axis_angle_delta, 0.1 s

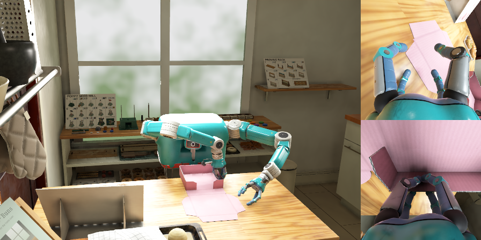R 317 113 42, 1 15 -99, -70 70 10, 6, tips 0 -6 124, 10 0 124, 0 13 124, -13 0 124. L 588 171 52, 37 -78 -50, 20 -46 86, 73, tips 0 43 123, 43 0 123, 0 -43 123, -43 0 123. Base. Camera 2077 -434 891, -95 17 -27, 17 99 2

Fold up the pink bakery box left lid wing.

right position: 0.0 0.0 0.0; gripper: 0.7; thumb: 0.0 -0.1 -0.2; index: -0.6 0.0 -0.1; middle: 0.0 0.0 -0.1; ring: 0.0 0.0 -0.1
left position: 0.0 0.0 0.0; gripper: 7.3; thumb: 0.0 0.0 0.0; index: 0.0 0.0 0.0; middle: 0.0 0.0 0.0; ring: -0.1 0.0 0.0
base: 0.0 0.0 0.0
